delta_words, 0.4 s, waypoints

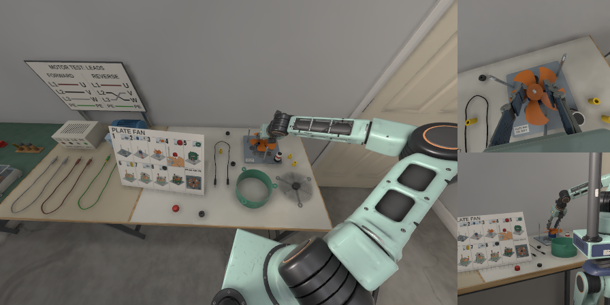R 195 604 579, 2 82 57, 100 0 -4, 50. Base. Camera 710, 0 79 62, 100 0 0

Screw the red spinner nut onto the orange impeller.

R left 10 up 43 near 17 tipnear 1 ccw 1
